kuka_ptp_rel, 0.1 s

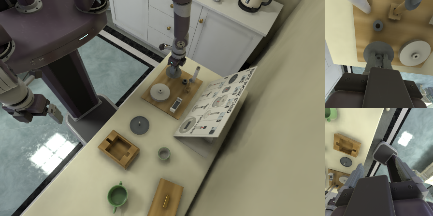R joints 6 9 28 131 0 12 39, 300 -212 1094, 1 0 -100, -71 -70 0, 94. L joints 37 59 29 83 1 9 -29, 364 415 879, 1 0 -100, 15 -99 0, 22. Torso joints 887. Base. Camera 715 -154 1694, -25 38 -89, 72 69 9

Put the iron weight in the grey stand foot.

R: PTP_REL {A1 -0.08, A2 0.01, A3 -0.01, A4 -0.01, A5 -0.08, A6 0.02, A7 0.15}
L: PTP_REL {A1 -2.96, A2 -2.53, A3 0.47, A4 2.37, A5 0.06, A6 -0.31, A7 2.90}
L: GRIP(0.0)
